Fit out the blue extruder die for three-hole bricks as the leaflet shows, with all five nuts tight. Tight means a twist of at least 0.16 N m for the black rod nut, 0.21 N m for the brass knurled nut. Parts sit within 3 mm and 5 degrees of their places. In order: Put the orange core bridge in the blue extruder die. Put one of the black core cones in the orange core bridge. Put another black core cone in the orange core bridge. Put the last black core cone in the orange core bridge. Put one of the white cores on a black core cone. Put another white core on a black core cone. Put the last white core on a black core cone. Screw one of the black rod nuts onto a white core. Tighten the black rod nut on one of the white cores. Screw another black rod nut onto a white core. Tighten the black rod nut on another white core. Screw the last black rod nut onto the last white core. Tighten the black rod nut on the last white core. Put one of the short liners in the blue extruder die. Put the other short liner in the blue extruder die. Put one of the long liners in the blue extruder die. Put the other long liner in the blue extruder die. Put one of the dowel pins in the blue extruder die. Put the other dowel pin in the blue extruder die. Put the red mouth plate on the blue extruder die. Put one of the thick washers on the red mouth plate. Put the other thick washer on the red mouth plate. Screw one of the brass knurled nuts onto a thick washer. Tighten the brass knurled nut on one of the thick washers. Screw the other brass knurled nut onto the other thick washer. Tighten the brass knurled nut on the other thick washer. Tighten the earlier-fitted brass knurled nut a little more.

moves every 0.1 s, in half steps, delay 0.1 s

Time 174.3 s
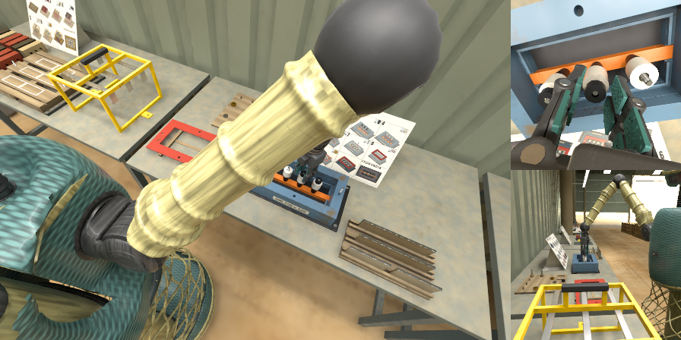C555 R559683376500600501443499582035e534530308

hold
hold
hold
hold
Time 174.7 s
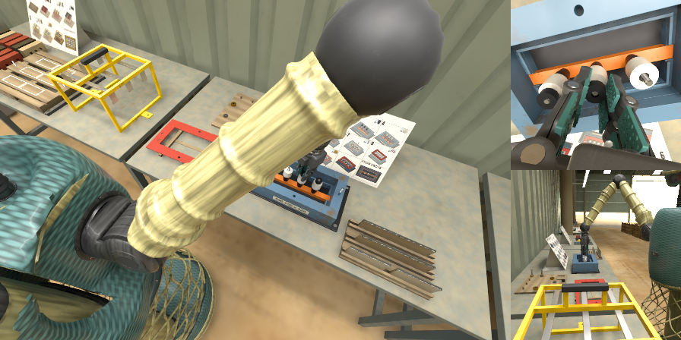C555 R559684377500600501443499582021e534530308

R500498500500546500500
R498498500500592500500
R498498502500610500500
R498498500500610500500
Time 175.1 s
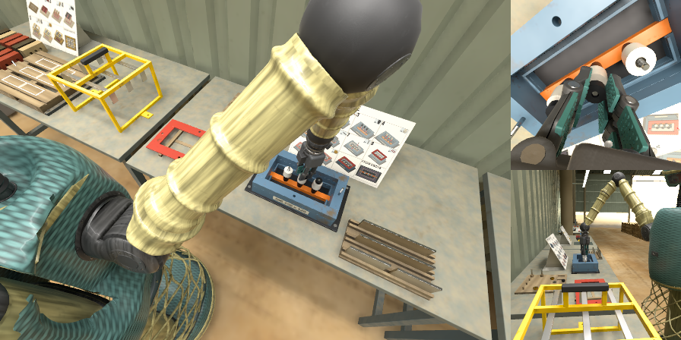C555 R559684377500600501493499600021e527526317

R498498500498610500500
R498498500498610500500e443484576
R498498500498610500500
R498498500498608500500
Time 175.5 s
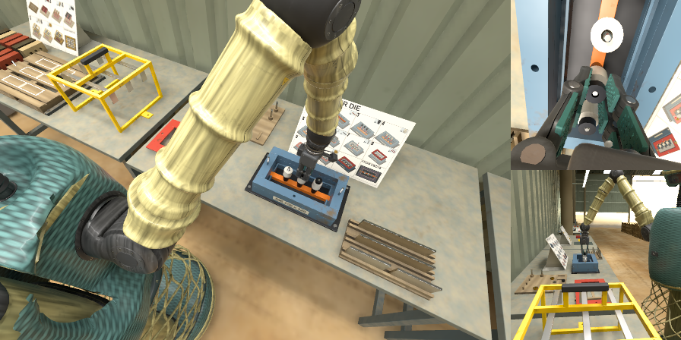C555 R559684377500600501569499573021e516522332

R498498500498610500500e446496572
R498498500500608500500
R498498502500608500500e446504570
R498498502498610500500
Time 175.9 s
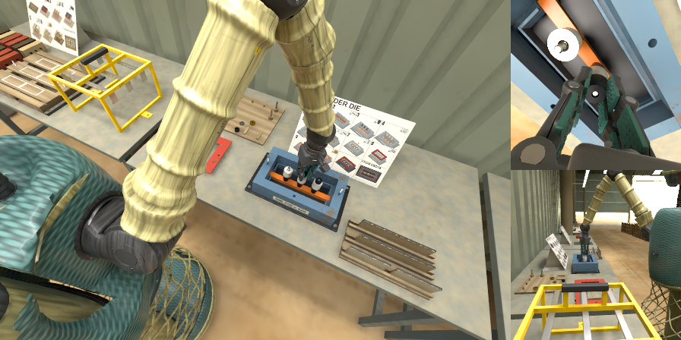C555 R559684377500600501600500499021e505522346

R498498502498610502500
R496498501500608502500
R498498500500608500500
R498500500500608500500e443526578
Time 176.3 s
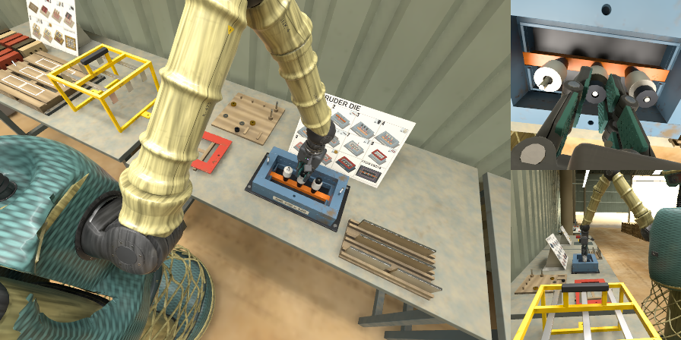C555 R559684377500600501568500426021e494525361

R498500502498610500500
R498500502498610502500
R496500501500610502500
R496500499500608500500
